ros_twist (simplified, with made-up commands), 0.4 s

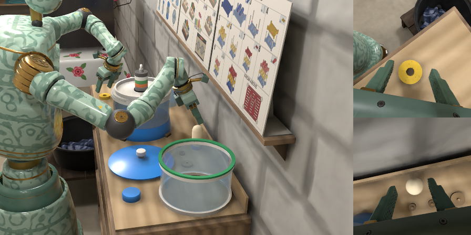R 639 -220 139, 43 1 -90, 0 -100 -1, 56. L 346 312 61, -28 32 -91, 77 64 -1, 65. Base. Camera 222 -1633 848, 21 87 -44, 97 -23 2

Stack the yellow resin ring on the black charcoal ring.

right_twist: {linear: {x: 0.000, y: 0.000, z: 0.000}, angular: {x: 0.00, y: 0.00, z: 0.00}}
right_gripper: {position: 0.056}
left_twist: {linear: {x: 0.005, y: -0.005, z: -0.041}, angular: {x: 0.00, y: 0.00, z: 0.00}}
left_gripper: {position: 0.065}
cmd_vel: {linear: {x: 0.000, y: 0.000}, angular: {z: 0.000}}
